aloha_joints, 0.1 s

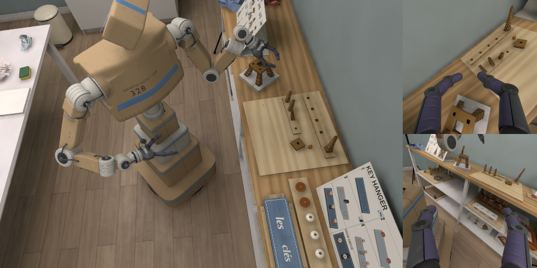R joints 2 44 -23 116 -53 10 107, 269 -94 125, 11 94 -33, 98 -5 19, 126, tips 0 -74 146, 0 74 147. L joints 20 9 42 132 27 -104 32, 367 573 258, 68 37 -63, 29 -93 -23, 28, tips 0 23 146, 0 -22 146. Torso joints 542. Base. Camera 978 -343 1381, -43 28 -86, 67 74 -9
[0.351, 0.148, 0.738, 2.305, 0.480, -1.814, 0.550, 0.22, 0.000, 0.023, 0.146, 0.000, -0.022, 0.146, 0.036, 0.764, -0.408, 2.027, -0.930, 0.168, 1.874, 1.00, 0.000, -0.074, 0.146, 0.000, 0.074, 0.147, 0.542, 0.000, 0.000, 0.000]

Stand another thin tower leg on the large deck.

[0.350, 0.148, 0.737, 2.306, 0.479, -1.814, 0.552, 0.22, 0.000, 0.023, 0.146, 0.000, -0.022, 0.146, 0.037, 0.764, -0.408, 2.025, -0.931, 0.169, 1.873, 1.00, 0.000, -0.074, 0.146, 0.000, 0.074, 0.147, 0.542, -0.023, 0.025, -0.054]
